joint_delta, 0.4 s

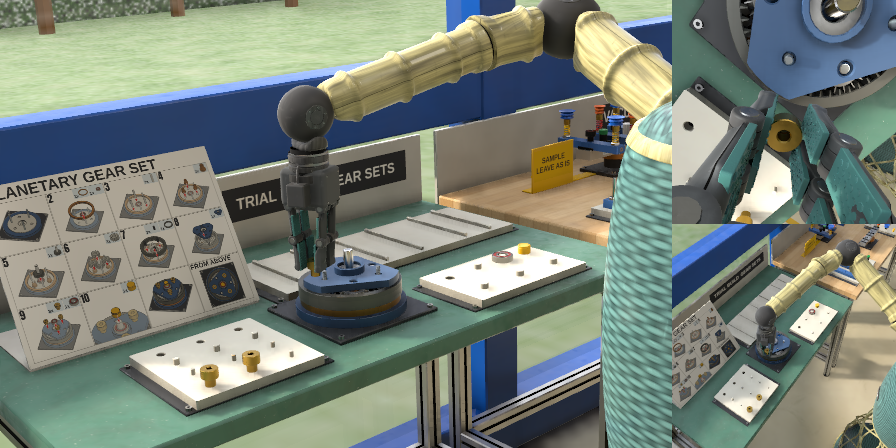R joints 118 32 65 103 -69 -77 -37, 726 -67 129, 0 0 -100, -98 -18 0, 22. Torso joints 559. Camera -223 1076 615, 59 -75 -28, -79 -61 -6

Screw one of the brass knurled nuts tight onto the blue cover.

R490533501488483484362490
